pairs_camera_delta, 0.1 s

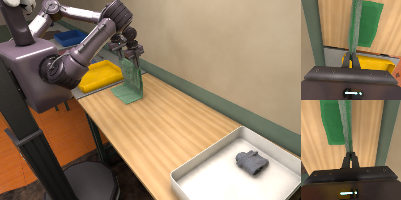R -79 -207 1161, 17 76 62, 77 -50 40, 6. L -199 -289 1295, 17 76 62, -78 49 -39, 7. Base. Camera 708, -6 -82 -57

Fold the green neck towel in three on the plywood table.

R: position x=+29 y=+17 z=+37 rotation rx=+2.5 ry=+1.7 rz=-1.9 grip=+2 | L: position x=+30 y=+17 z=+37 rotation rx=+2.6 ry=+1.7 rz=-2.8 grip=+1 | base forward=+0 left=+0 turn_left=+0.0
